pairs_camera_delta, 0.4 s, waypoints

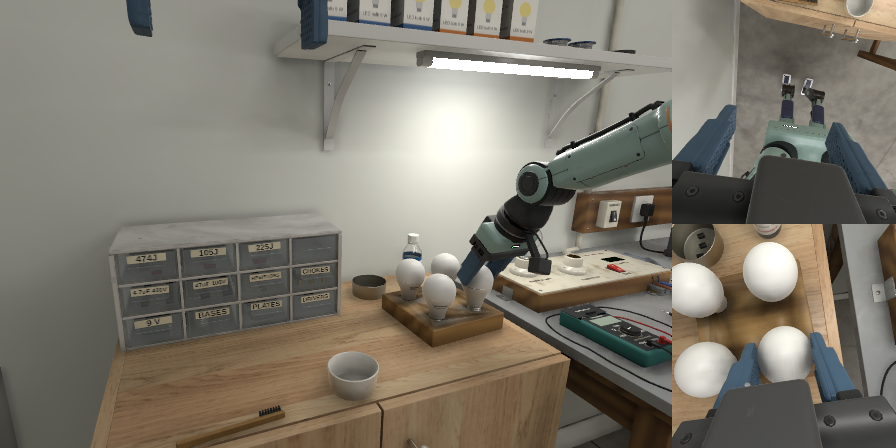R 270 95 761, -22 70 68, 92 -8 39, 53. L -64 -127 249, -1 97 25, 93 -8 36, 94. Camera 380, 1 -97 -25

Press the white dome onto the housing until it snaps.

R: position x=+1 y=+7 z=+2 grip=+24 | L: position x=+0 y=+0 z=+0
